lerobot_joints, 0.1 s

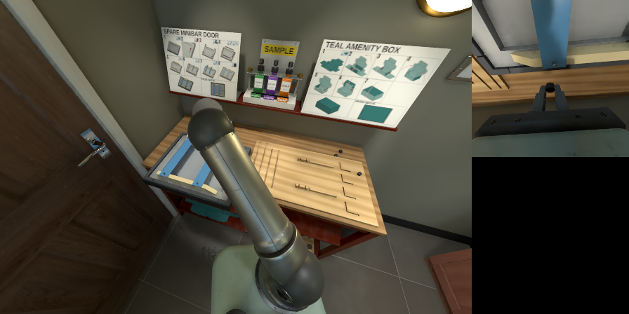R joints -41 47 -35 83 13 36 32, 694 166 117, 40 -16 -90, 36 93 0, 17. Torso joints 469. Base. Camera 10 145 697, 65 -4 -75, -6 -100 0
{"j1.pos": -41.3, "j2.pos": 47.1, "j3.pos": -34.6, "j4.pos": 83.0, "j5.pos": 13.1, "j6.pos": 35.9, "j7.pos": 32.5, "grip.pos": 15, "t1.pos": 469.0, "forward.pos": 0.0, "left.pos": 0.0, "turn_left.pos": 0.0}

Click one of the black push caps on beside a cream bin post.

{"j1.pos": -44.0, "j2.pos": 52.3, "j3.pos": -35.1, "j4.pos": 73.0, "j5.pos": 13.0, "j6.pos": 41.9, "j7.pos": 38.1, "grip.pos": 0, "t1.pos": 468.9, "forward.pos": 0.1, "left.pos": 0.0, "turn_left.pos": 0.0}
